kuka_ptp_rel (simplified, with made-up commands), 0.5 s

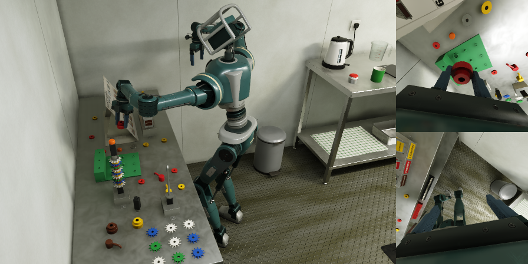R joints 129 59 -102 121 -62 98 -118, 345 -233 352, 0 0 -100, 0 -100 0, 110. L joints 107 69 -110 103 -98 93 122, 439 421 206, 1 27 -96, -100 3 0, 46. Torso joints 427. Base. Camera -648 1525 1157, 41 -72 -56, -87 -49 0

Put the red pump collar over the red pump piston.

R: PTP_REL {A1 -0.05, A2 0.02, A3 -0.04, A4 0.11, A5 -0.07, A6 -0.09, A7 0.05}
L: PTP_REL {A1 -0.54, A2 -17.17, A3 4.25, A4 -1.27, A5 6.95, A6 3.63, A7 15.01}
L: GRIP(36.5)
